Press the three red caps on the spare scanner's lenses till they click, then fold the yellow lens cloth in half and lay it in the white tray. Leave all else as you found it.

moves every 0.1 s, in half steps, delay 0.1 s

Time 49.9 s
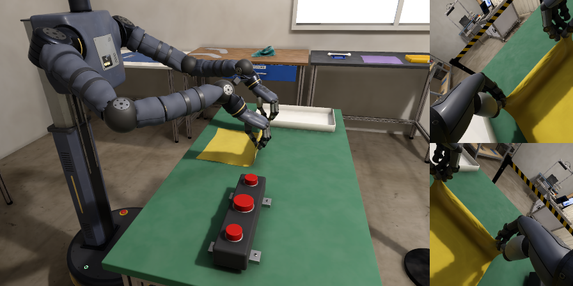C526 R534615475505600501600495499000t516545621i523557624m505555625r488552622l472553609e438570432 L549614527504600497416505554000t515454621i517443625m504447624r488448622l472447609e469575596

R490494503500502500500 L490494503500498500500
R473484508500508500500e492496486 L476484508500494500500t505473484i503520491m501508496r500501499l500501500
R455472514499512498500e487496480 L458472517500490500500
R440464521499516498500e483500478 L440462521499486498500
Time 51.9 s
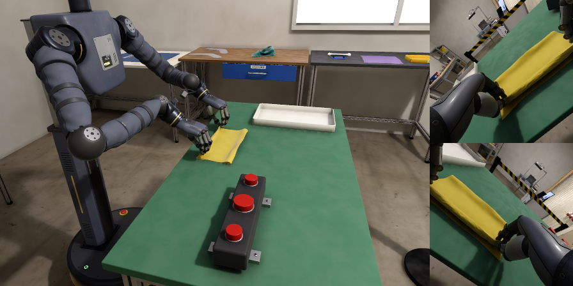C526 R486627490520598497597480484000t515545621i521558625m504555625r488553622l472555609e414585423 L502627543518598492412520542000t517455621i522443625m504448624r488449622l472447609e437591631

Rt500482504i499507501m500509501r500508500l500507500 Lt498519503i500492500m500488502
Rt500488502i500505501m500505501l500506500 Lt499512502i500494500m500494501r500493500l501495500
Rt500496500 Lt500504500i500498500m500499500
Rt500501500
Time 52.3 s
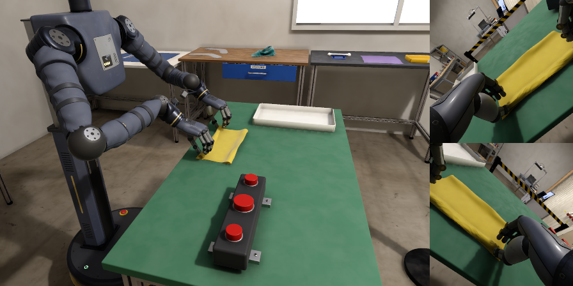C526 R486627490520598497597480484021t515529625i521564625m504565625r488563621l472565609e414585423 L502627543518598492412520542021t515471624i521435625m504435625r488437622l472436609e437591631

R498490501501500502500t500496500i500505500m500505500r500506500l500506500 L500490500500500503500t500504500i500496500m500496500r500494500l500494500
R496470501502500506500 L497470502502500506500r500495500
R515466493501500512500m500504500 L518464497506500511500
R551478478502500516500 L554478488508500514500l500498500
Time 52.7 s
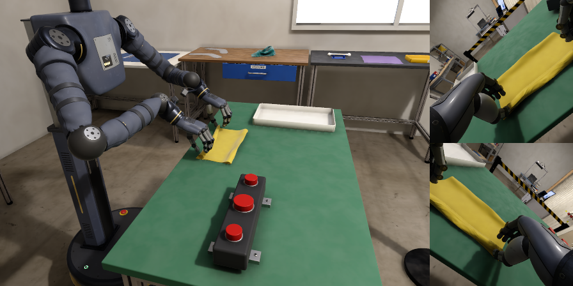C526 R485626490519598497597481484024t515527624i521567625m504567626r488567621l472569609e415584423 L502625543517598492411518542025t515473624i521433625m504434625r488433622l473431609e439590631

R581494468503500518500e541468504 L585494480508500517500
R595502462503500518500 L597504475508500517500
R586504467503500513500 L587506478505500514500
R560502476502500509500 L562504485503500508500e541480458
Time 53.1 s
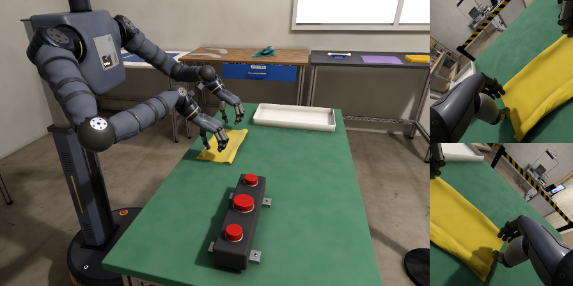C526 R500622484506600499598494483030t515524624i521569625m504569626r488570621l472572609e423578424 L517622540504600498410505543030t515476624i521431625m504431625r488430622l473428609e452587620

R533500487501500504500 L535500493502500503500
R512500496 L513498497
R502500499500500500500
hold
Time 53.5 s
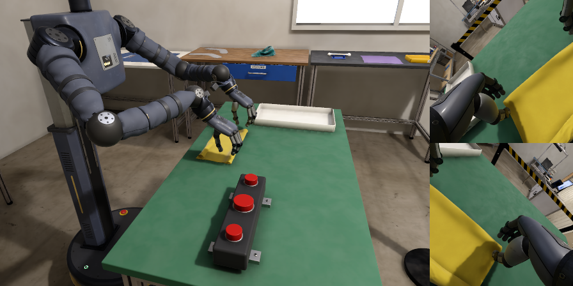C526 R508622481501600500599499484030t515524624i521569625m504569626r488570621l472572609e427576426 L526622538500600500410500543030t515476624i521431625m504431625r488430622l473428609e458584614

L500500500
R503508498 L503508498
R506522495 L509522493
R508532494 L511532489
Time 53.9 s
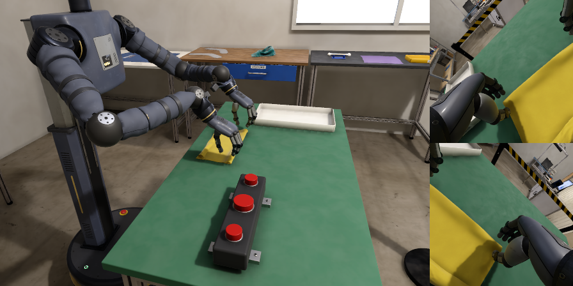C526 R508623481501600500599499484030t515524624i521569625m504569626r488570621l472572609e427577426 L526623538500600500410500543030t515476624i521431625m504431625r488430622l473428609e458584614

R508534491 L511534489
R506532495 L507532492
R502528499 L502528496
R498518501 L500520500
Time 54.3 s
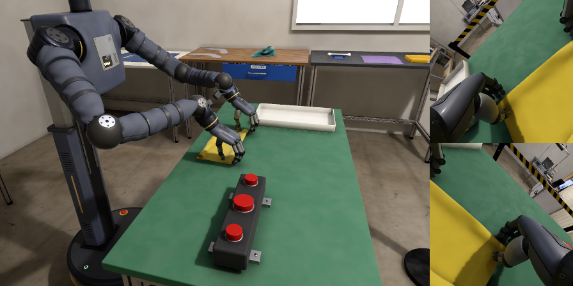C526 R510630479501600500599500484030t515524624i521569625m504569626r488570621l472572609e426579427 L528630535500600500410500543030t515476624i521431625m504431625r488430622l473428609e457586610

R497516500
L501512502
Rt501503501i500496500m500495500r500496500l500496500 Lt501497500i500503500m500504500r500504500l500504500
Ri500495500m500494500r500495500l500495500 Lt501496500i500504500m500505500r500505500l500505500
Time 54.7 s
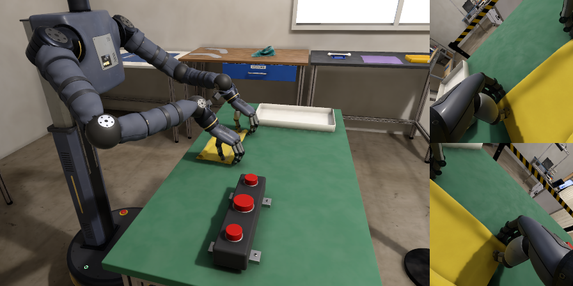C526 R510630480501600501599499484029t514525624i521569625m504569626r488570621l472572609e426579428 L528631535501600500410501543029t514475624i521431625m504431625r488430622l473428609e457586610

Rt501504500i500495500l500495500 Lm500505500r500505500
Rt501506500i500495500m500496500r500495500l500495500 Lt501496500i500504500m500504500r500504500l500504500
Rt501505499i500498499m500499499r500493500l500493500 Lt501496500i500504500m500503500l500503500
Rt502514496i500494498m500497498
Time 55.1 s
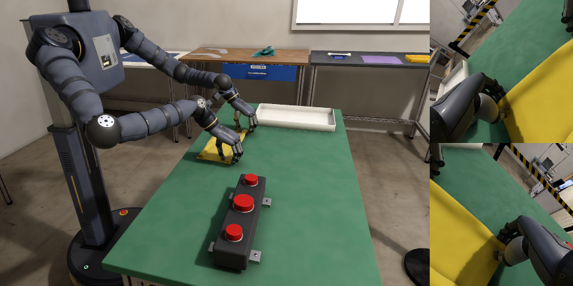C526 R510630480501600501599499484022t514526625i521564625m504563626r488565621l472566609e426579428 L528631535501600500410501543023t514474624i521435625m504436625r488436622l472433609e457586610

Rt502506498i500497499m500498499r500495500l501495500 Lt501493499m500502500r500505500l500505500
Rt502513497i500494499m500496499r500497500 Lt502482495i500507498m500505498r500506500l500505500
Rt503519494i500492498m500495499 Lt503473491i500512496m500508497l500505500
Rt504526491i499489496m500494498l500499500 Lt503477492i500510496r500503500l500503500
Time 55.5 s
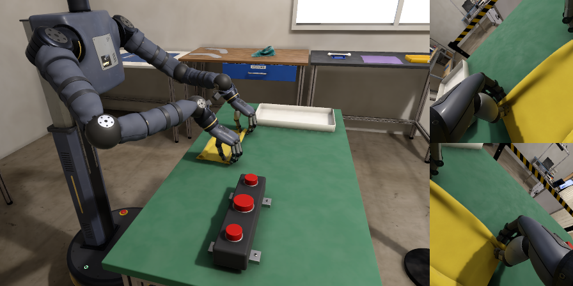C526 R509631480501600501599499484015t514530623i521559624m504561624r488558622l473560609e426579428 L528631535500600500410500543016t514470624i521439625m504439625r488440622l472439609e457586610

Rt503520493i499492497r500499500l500499500 Lt501490497i500505498m500504499r500502500l500502500
Rt501510497i500494499m500497500r500498500l500498500 Lt501494498i500503499l500502500
Rt501504499i500496499m500498500 Lt500497500i500502500m501502500r500502500
Rt501501500i500497500r500498500l500498500 Lt499500500i500501500l500502500
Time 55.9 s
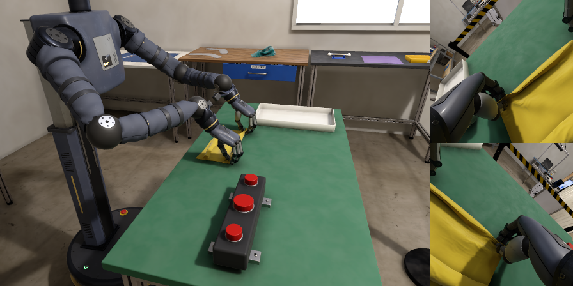C526 R510631480501600501599499484001t516542621i521557624m504558624r488556622l473558609e426579428 L528631536501600500410501543002t517459621i521443624m504442624r488444622l472442609e457587610

Rt500503499i500496499m501497500r500498500l500497500 Lt499499500i500502500r500502500
Rt501512496i500491498m501495499l500498500 Lt500489497i499507498m500505499l500502500
R496508498t502518493i499488496m501493498 L500506500t501481492i499511496m500507497
R497496500t502519492r500499500l500499500 L500492500i499511496m500508497r500501500
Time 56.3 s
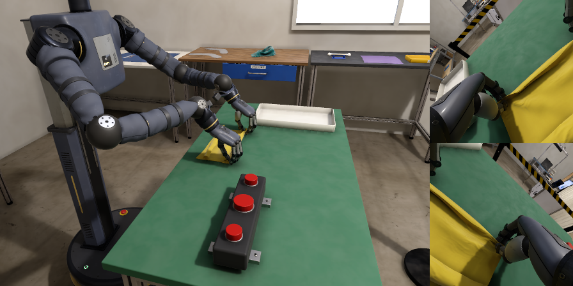C526 R510631480502600501599498484001t516541622i521556624m504557624r488554622l473555609e426579428 L528631535501600500410501543001t516460622i521444624m504443625r488446622l472444609e457587610

R494480502t502519491i499486495m500493497r500498500 L497476500t502481492i500512496m500508497r500501500l500501500
R484464505500496500500t502519491m500493497l500498500e501482484 L486460505499506498500
R472452509499490498500i500485494r500498500 L472450509498512497500t501481491i500513495m500507497r500502500l500502500
R457446513499488496500t502519491r500498500l500498500 L458446515498516497500t501480491i499514494m501508497r500502500
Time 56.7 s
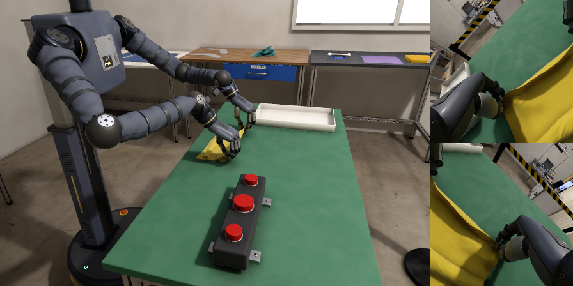C526 R509627480501600501599499485000t516542622i521557625m504555624r488552622l472554609e426578426 L527627536501600500410501545000t517458622i521444625m504445624r488447622l472445609e457586612

R451448515499486496500t502520491i499484494m500493498 L452448517498516497500r500502500l501502500
R459458512499488496500 L458458515498514497500
R472470509500490497500 L470472510499510498500t501479491r500501500
R486486505t502521490i499483493m501493497r500499500l500499500 L486486505500506500500
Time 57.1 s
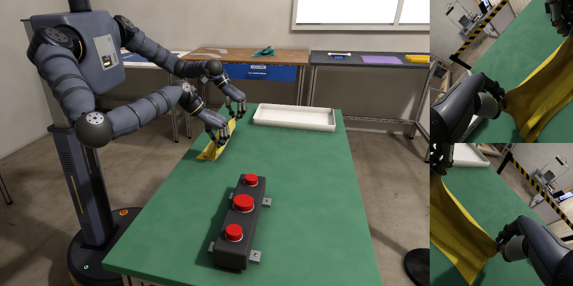C526 R499616483505600500600495495000t517542622i521557626m504553625r488550622l472552609e423575421 L518615539504600497417505555000t517458622i522444625m505445625r488449622l473447609e455583621

R496496501r500498500l500498500 Li498515494r500501500l500501500
Lt501479490m500509496
Rm500494497 Lr500501500
hold
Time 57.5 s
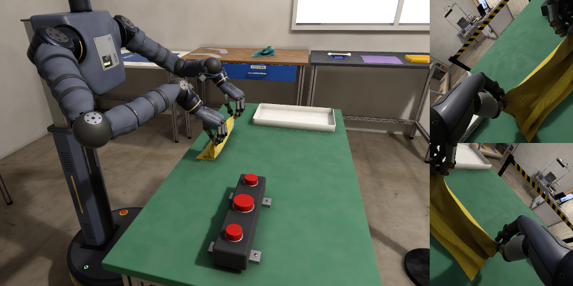C526 R498615484505600500600495496000t518543622i523557626m505552625r488549622l472551609e422574420 L517614539504600497418505556000t517458622i520443625m504446625r488450622l473448609e454582622

hold
R504480495 L504480495
R509460488 L509458488i500516494
R515436481 L514434482
R519420475e515458486 L516420475i499516494
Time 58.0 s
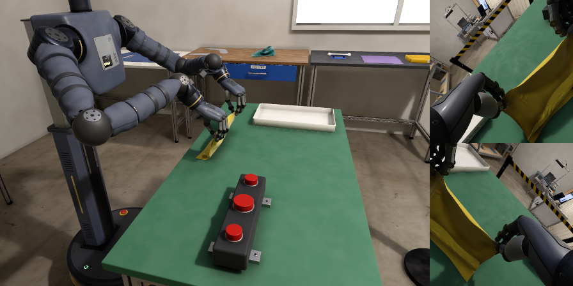C526 R499609482505600500600495496000t518543622i523557626m504552624r488548622l472550609e423572419 L518608538504600497417505556000t517458622i521443625m504446625r488451622l473448609e456581621

R526412468e516452485 L518414471t501478490r500501500l500501500
R535420460e515454486 L519420465m500509496
R549436449499502496500 L517436459498494497500
R563450441498502491500 L513450452497488492500i500516493
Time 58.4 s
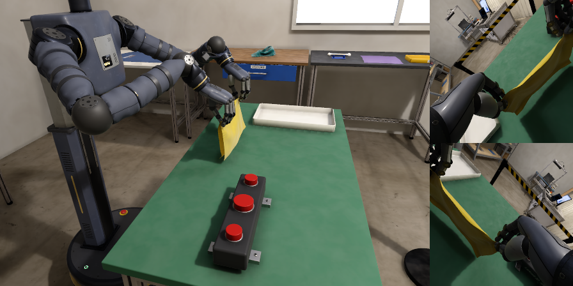C526 R506591475505600500600495496000t518543622i523557626m504552624r488548622l472550609e426563416 L522591531504600497417505556000t517458623i520443626m504446625r488451622l473449609e464574614

R572470437499504488500 L508470445496486488500i500517493m501509496e520488454
R578484434500504487500 L506482442496486488500t502477489
R583492434499504486500 L506492439496486488500
R585496437497504487500 L505496435494484489500
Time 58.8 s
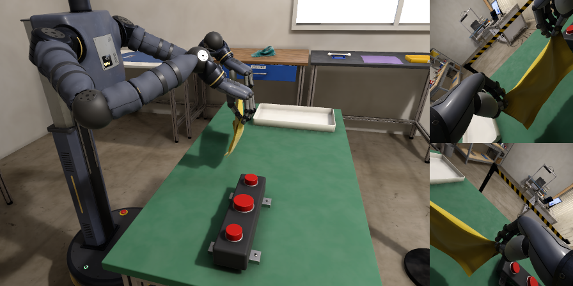C526 R522586461513599500599487494000t518543622i523557626m504552624r488548622l472550609e427559416 L524585519512599495413513547000t518459623i523444626m504446626r488451622l473449609e469572604

R588498440497506487500 L505498431493484488500
R589498441499506486500 L505496428495484486500
R588496444499504486500 L506496422496484488500
R590496446499504486500e539486533 L506494417496484488500
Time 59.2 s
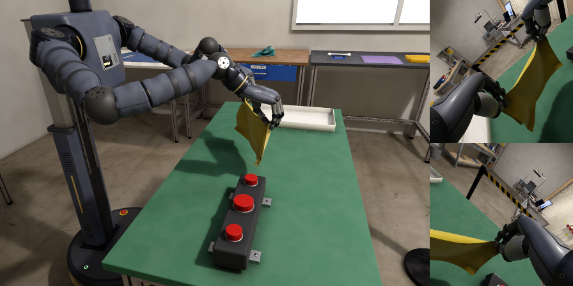C526 R541585448522598498597478490000t518543622i523557626m504552624r488548622l472550609e432558420 L526584504521597493409522536000t518459623i523444626m504446626r488451622l473449609e470573590

R586498448498506484500e542484538 L507496414495484486500
R583498454496506485500 L508498418495486486500
R564498465497504490500 L507496434495488491500e494484436
R543498480498502491500 L506498455497492492500e501478459
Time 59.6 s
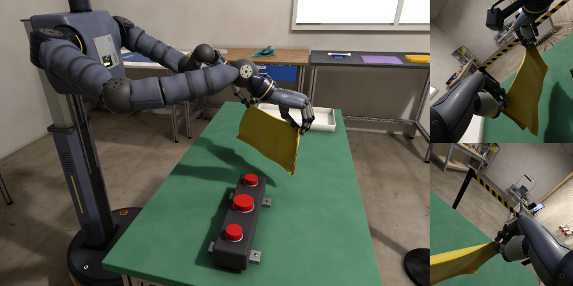C526 R559584437531595496594469487000t518543622i523557626m504552624r488548622l472550609e441555428 L528584486530595493408531525000t518458623i523444626m504446626r488451622l473449609e470571572

R521498488 L501498479e503484485
hold
R500498500 L500500503
Ll500501500
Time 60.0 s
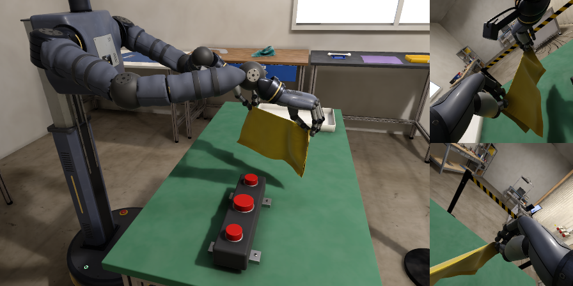C526 R563584435533594496593466487000t518543622i523557626m504552625r488548622l472550609e445553432 L528583481533594492409534522000t518458623i523444626m504446625r488451622l473449609e470568566

hold
hold
B500500501
B503500508
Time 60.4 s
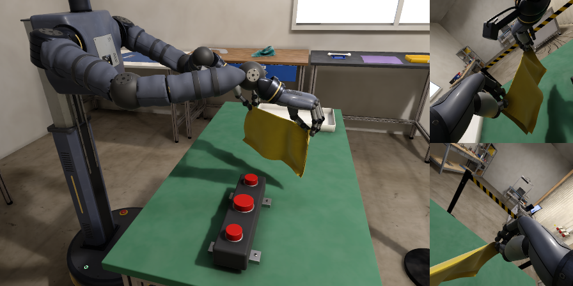C526 R563584435534594496593466487000t518543622i523557626m504552625r488548622l472550609e445553432 L529583482533594492409534522000t518458623i523444626m504446625r488451622l473450609e470568567

B508500520
R505500504 L501502504 B513500534
R508504507 L505504506 B518501546
L506502508 B522501556
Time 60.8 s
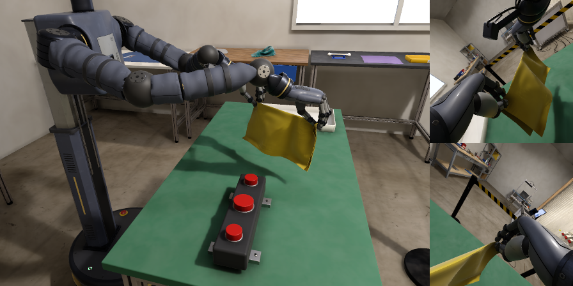C526 R571583444534594497594466492000t518543622i523557626m504552625r488548622l472550609e453553436 L533583489534594494408534517000t518458623i523443626m504446625r488451622l473450609e471568571

R504500505 L503500508 B525501564
R502500503 B528502570
R501498504 L497500502500498500500 B530502576
B530502577
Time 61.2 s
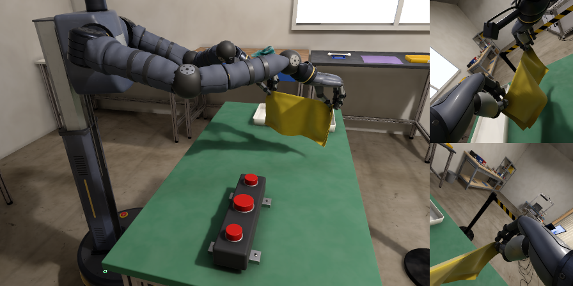C526 R598584489534594505593466512000t518543622i523557626m504552624r488548622l472550609e481553453 L552583525534594502406534497000t518458623i523443626m504446625r488451622l473450609e473568589

B530502575
B529502573
B527502568
B524502560
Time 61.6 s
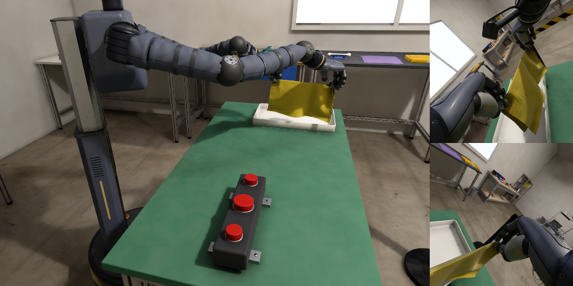C526 R615584541532594512588466533000t518543622i523557626m504552624r488548622l472550609e509553479 L563584565532594509409534475000t518458623i523443626m504446625r488451622l473450609e471568609

R498498497 B520501550
L498498497 B515501538
R498498491 L498496494500502500500 B511501527
L497496492 B506501514
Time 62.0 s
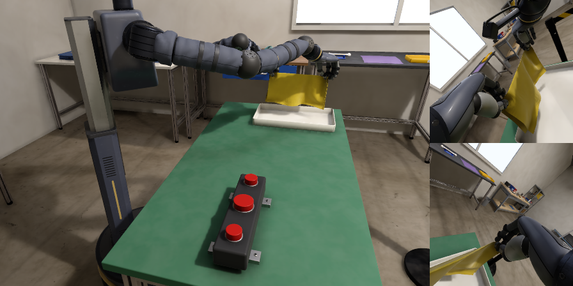C526 R620584574530594516583466545000t518543622i523557626m504552624r488548622l472550609e525553500 L564584591531594513413534463000t518458623i523443626m504446626r488451622l473450609e467568623

R499498493 L498498494
hold
hold
hold
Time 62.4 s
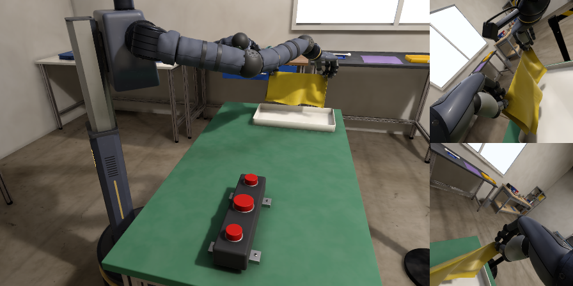C526 R620584576530594517582466546000t518543622i523557626m504552624r488548622l472550609e527553503 L564583592531594514414534462000t518458623i523443626m504446626r488451622l473450609e466568625

hold
hold
hold
hold
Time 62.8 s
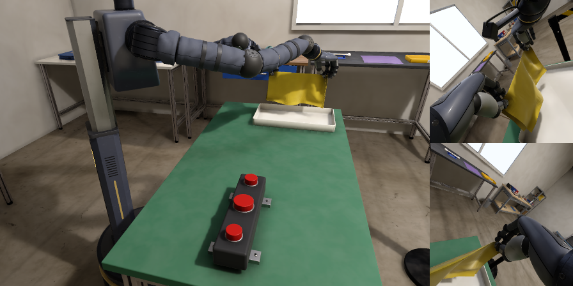C526 R620584577530594517582466546000t518543622i523557626m504552624r488548622l472550609e527553503 L565584593531594514414534462000t518458623i523443626m504446625r488451622l473450609e466568625

hold
hold
hold
hold
